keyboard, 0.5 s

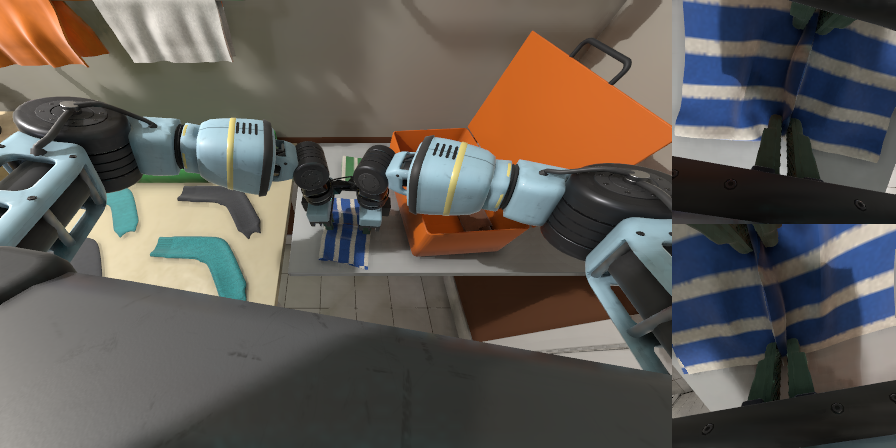R 83 512 318, 3 100 0, 10 0 100, 9. L -17 512 330, 17 99 -1, -10 1 -100, 8. Base. Head 9 57. Camera 1307, 0 84 54, 100 0 0

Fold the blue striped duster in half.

R> a1 r9 w1 x4 L> a1 r8 e1 l1 x4
